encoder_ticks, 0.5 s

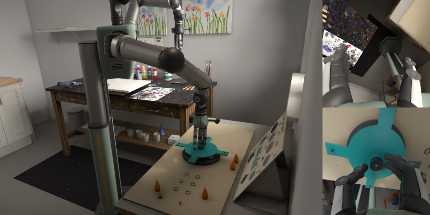R joints 83 49 -116 102 -62 -11 -117, 462 -300 897, -1 -1 -100, -21 -98 1, 39, tips 0 -29 145, 23 27 146, 0 27 146, -23 102 129. L joints -8 134 17 114 -74 42 -140, 426 387 1311, 0 0 -100, 0 -100 0, 126, tips 0 76 145, 23 -74 147, 0 -74 147, -23 -74 147. Torso joints 878. Base. Camera 267 -1434 1491, 0 94 -33, 100 -2 -5
2997,2611,731,3212,1347,1923,722,39,0,-29,145,23,27,146,0,27,146,-23,102,129,1959,3572,2244,3343,1209,2523,457,126,0,76,145,23,-74,147,0,-74,147,-23,-74,147,878,0,0,2048

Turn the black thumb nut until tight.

3052,2599,649,3220,1395,1946,225,22,0,-19,145,23,17,146,0,17,146,-23,103,129,1959,3573,2244,3342,1208,2524,457,126,0,76,145,23,-74,147,0,-74,147,-23,-74,147,877,0,0,2048
